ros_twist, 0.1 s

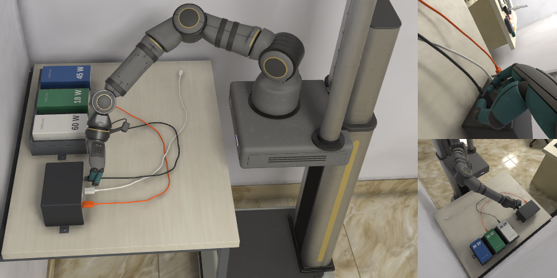R 571 175 45, 28 6 -96, -5 100 5, 6, tips 17 25 91, 16 50 91, 5 38 54. Base. Camera 413 1276 1281, -10 -71 -70, -99 9 5

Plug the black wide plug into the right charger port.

twist: {linear: {x: 0.000, y: 0.000, z: 0.000}, angular: {x: 0.00, y: 0.00, z: 0.00}}
gripper: {position: 0.000}
thumb: {thumb_x: -0.001, thumb_y: 0.015, thumb_z: -0.004}
index: {index_x: 0.002, index_y: -0.011, index_z: -0.005}
middle: {middle_x: 0.000, middle_y: 0.000, middle_z: -0.011}
cmd_vel: {linear: {x: 0.000, y: 0.000}, angular: {z: 0.00}}
